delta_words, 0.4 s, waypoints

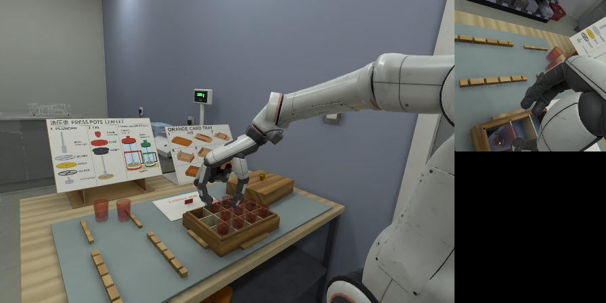R 2 282 607, 0 100 0, -100 0 7, 49, tips 21 31 177, 34 101 178, 9 102 178, -14 57 94, -30 56 84. Base. Camera 1278, 1 23 97, 100 -6 0

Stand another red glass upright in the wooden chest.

R left 78 up 28 away 18 cw 6 open 1t500499500i500500500m500500500r500500500l501499501 B500500500
